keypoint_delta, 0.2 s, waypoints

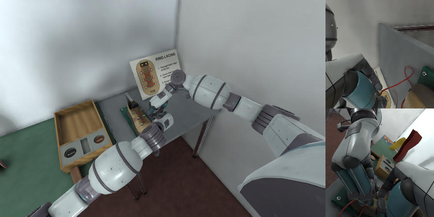R -46 596 536, -23 97 1, -82 -19 -53, 0, tips 24 48 133, 28 67 135, 8 56 79. L -28 592 507, -43 52 74, -86 1 -51, 7, tips 21 -39 153, 23 -78 155, 9 -54 93. Base. Head -23 45. Camera 1536, 0 71 70, 100 0 0

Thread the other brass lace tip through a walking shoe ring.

R500500500t500504497i501495498m500499501 L499500502497501498505501503t500500500i500500500m500500500 B500500500 E501500
